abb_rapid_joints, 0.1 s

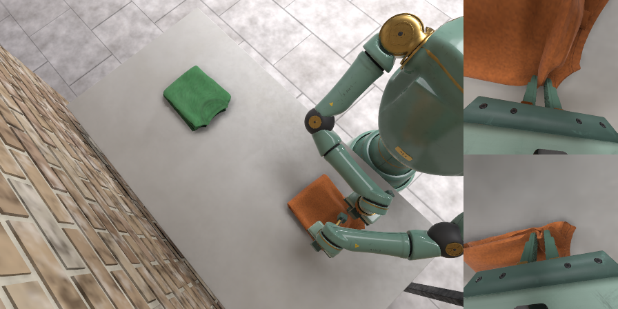R joints 58 7 -86 92 84 -107 122, 369 32 821, 4 1 -100, 8 100 1, 15. L joints 64 0 -73 51 86 -99 -106, 528 19 820, -2 0 -100, 9 100 0, 15. Torso joints 363. Base. Camera 728 -108 1979, -15 -26 -95, -74 67 -6
T_ROB_R: MoveAbsJ [57.6,7.3,-86.5,91.5,84.0,-107.4,122.4], vmax, fine, tool0;
T_ROB_R: g_MoveTo 15.0;
T_ROB_L: MoveAbsJ [63.8,0.2,-72.7,51.1,86.1,-99.4,-106.2], vmax, fine, tool0;
T_ROB_L: g_MoveTo 15.0;
Set_torso [362.7];
Set_base [0.0,0.0,0.0];

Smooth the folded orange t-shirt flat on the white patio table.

T_ROB_R: MoveAbsJ [57.5,7.4,-86.6,91.4,84.0,-107.4,122.1], vmax, fine, tool0;
T_ROB_R: g_MoveTo 14.3;
T_ROB_L: MoveAbsJ [63.7,-0.2,-72.8,50.6,85.8,-98.9,-106.5], vmax, fine, tool0;
T_ROB_L: g_MoveTo 14.4;
Set_base [0.0,0.1,0.0];
